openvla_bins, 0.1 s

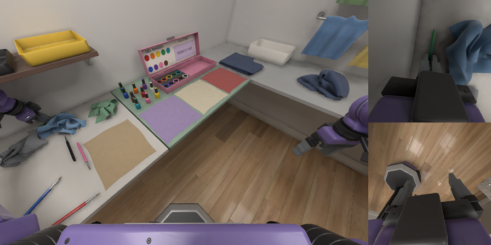R 469 107 451, 0 64 77, 100 0 0, 94. L -689 -13 626, 2 35 94, 74 62 -25, 9. Base. Head 0 50. Camera 488, 0 -64 -77

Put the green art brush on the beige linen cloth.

128 128 128 128 128 128 255 129 127 125 136 120 134 18 128 128 128 128 128
